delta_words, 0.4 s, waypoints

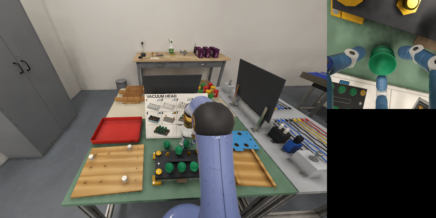R 142 622 506, 0 100 0, -98 0 18, 52, tips 0 -34 147, 30 18 147, -29 17 146. Base. Head -3 36. Camera 665, 0 58 81, 100 0 0

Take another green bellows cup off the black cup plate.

R right 1 up 68 near 25 ccw 4 open 1t500500500i500499500m499500500 B500500500
